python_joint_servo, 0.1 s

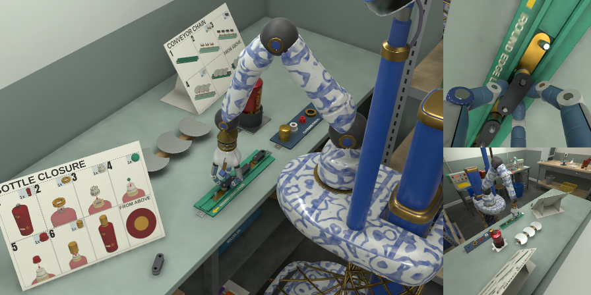R joints -22 33 -2 128 3 19 21, 388 121 31, -1 0 -100, 100 -6 -1, 21, tips 0 -20 147, 13 11 145, -15 11 146. Torso joints 535. Base. Camera -360 1182 1253, 45 -62 -64, -81 -59 0
arm.servo_j([-0.376, 0.575, -0.029, 2.239, 0.056, 0.339, 0.362])
arm.gripper.move(0.021)
arm.move_thumb(0.000, -0.020, 0.147)
arm.move_index(0.013, 0.011, 0.145)
arm.move_middle(-0.015, 0.011, 0.146)
torso.move(0.535)
base.move(0.000, 0.000, 0.000)

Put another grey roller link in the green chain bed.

arm.gripper.move(0.025)
arm.move_thumb(0.000, -0.023, 0.147)
arm.move_index(0.016, 0.012, 0.145)
arm.move_middle(-0.016, 0.011, 0.146)
